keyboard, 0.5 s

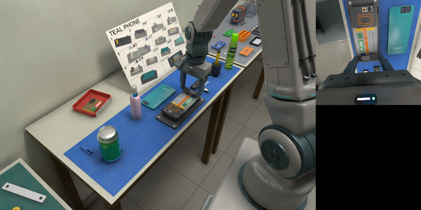R 124 561 719, -2 100 0, -78 -1 63, 64. Base. Camera 1359, 0 67 75, 100 0 0

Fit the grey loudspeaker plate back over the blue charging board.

> f5 s1 x10
